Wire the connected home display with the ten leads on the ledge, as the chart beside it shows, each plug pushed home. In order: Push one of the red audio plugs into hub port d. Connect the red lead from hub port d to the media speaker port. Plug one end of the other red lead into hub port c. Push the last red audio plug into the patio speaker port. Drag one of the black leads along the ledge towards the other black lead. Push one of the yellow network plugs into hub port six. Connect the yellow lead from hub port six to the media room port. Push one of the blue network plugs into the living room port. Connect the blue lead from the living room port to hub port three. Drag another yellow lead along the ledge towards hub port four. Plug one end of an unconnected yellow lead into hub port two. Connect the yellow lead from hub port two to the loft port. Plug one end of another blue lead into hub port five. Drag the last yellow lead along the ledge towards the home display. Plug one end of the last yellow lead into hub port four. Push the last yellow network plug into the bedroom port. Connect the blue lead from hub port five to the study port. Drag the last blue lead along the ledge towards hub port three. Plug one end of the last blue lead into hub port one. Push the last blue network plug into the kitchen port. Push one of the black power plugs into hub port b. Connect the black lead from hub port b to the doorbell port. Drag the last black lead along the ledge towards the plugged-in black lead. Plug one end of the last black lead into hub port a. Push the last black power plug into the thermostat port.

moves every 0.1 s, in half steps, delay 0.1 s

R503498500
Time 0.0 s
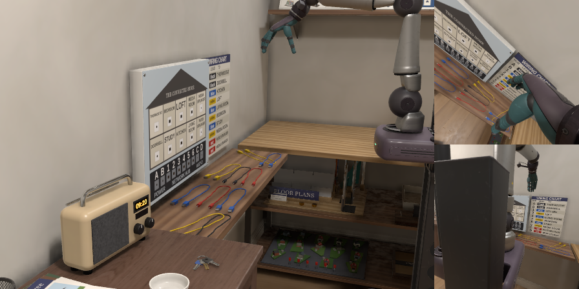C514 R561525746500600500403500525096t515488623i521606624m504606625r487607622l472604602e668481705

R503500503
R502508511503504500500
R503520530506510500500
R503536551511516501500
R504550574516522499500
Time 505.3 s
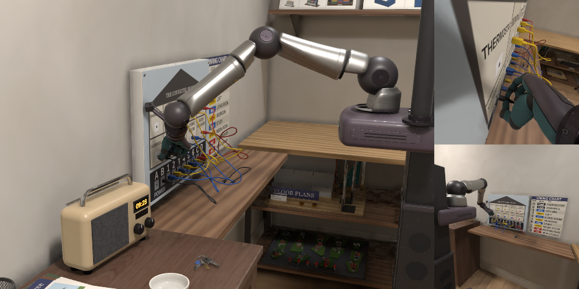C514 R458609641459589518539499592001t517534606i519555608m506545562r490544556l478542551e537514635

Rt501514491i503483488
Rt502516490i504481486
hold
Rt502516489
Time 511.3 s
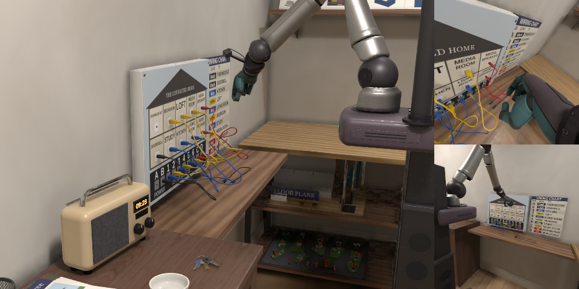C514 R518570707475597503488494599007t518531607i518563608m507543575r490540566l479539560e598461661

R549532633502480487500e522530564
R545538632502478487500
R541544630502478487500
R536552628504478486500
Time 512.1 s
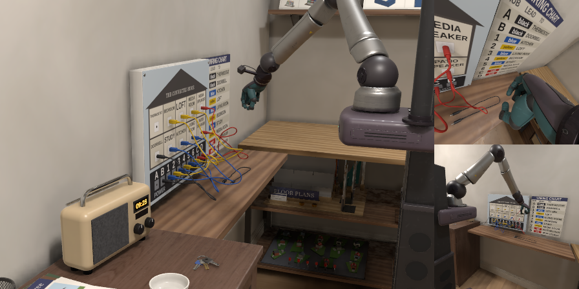C514 R532588750491600500462496593007t518531607i518563608m507543575r490540566l479539560e603479686

R511594603506480486500
R504602595507482483500
R499610589507482483500
R494616580505484485500
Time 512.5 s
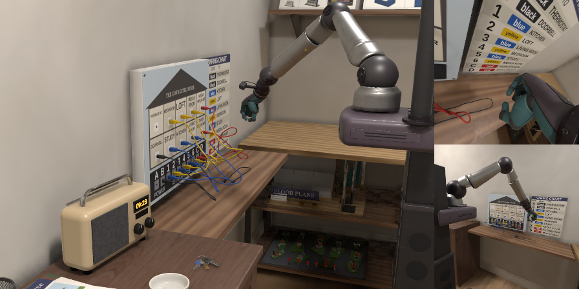C514 R534605767500600502452498588007t518531607i518563608m507543575r490540566l479539560e604498700

R492622572506484486500
R488620562508486488500
R487612549506488489500
R487600536506490492500
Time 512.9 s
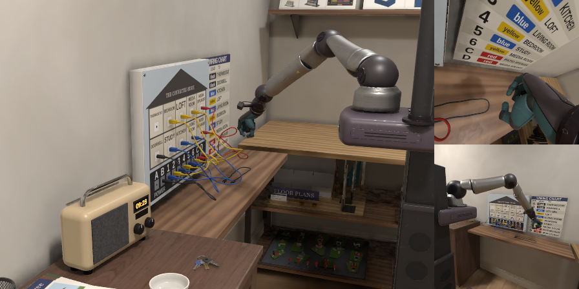C514 R533625779508600505444500583007t518531607i518563608m507543575r490540566l479539560e600522706

R487586525505494493500
R489570515504496496500
R493552507503498497500
R496534501
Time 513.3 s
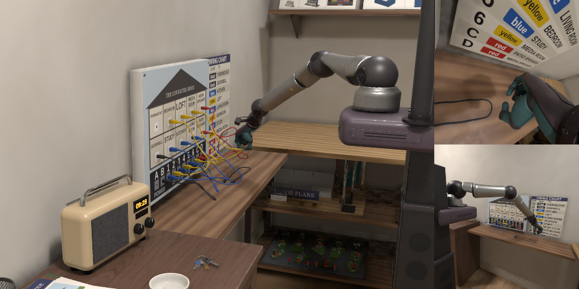C514 R531638783511599507442500581007t518531607i518563608m507543575r490540566l479539560e597537707

hold
R501506499
hold
hold
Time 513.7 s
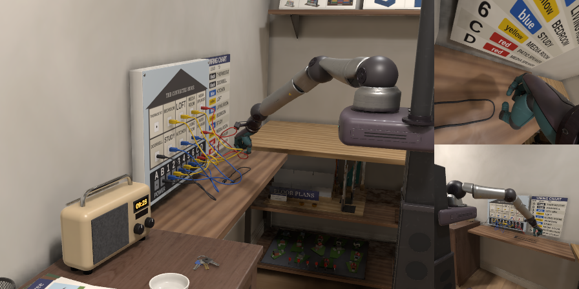C514 R531641783511599508442500581007t518531607i518563608m507543575r490540566l479539560e596540706

R500498497
hold
hold
R499496496
R499496493
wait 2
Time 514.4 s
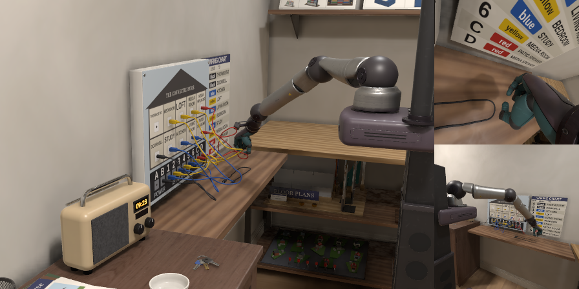C514 R530641783511599508442500581007t518531607i518563608m507543575r490540566l479539560e596539706

hold
hold
R497514497501498499500
R495532494503496497500
R492556491503494497500
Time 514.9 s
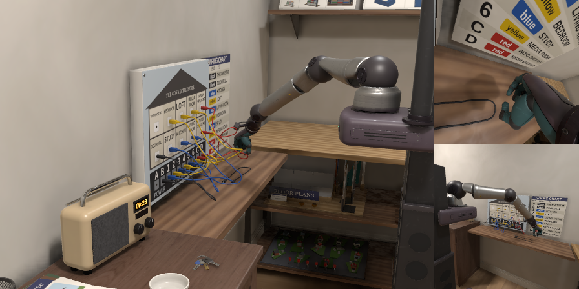C514 R530643783512599508441500581007t518531607i518563608m507543575r490540566l479539560e595541706

R492566491503494497500
R493562493
R496550496
R499534496
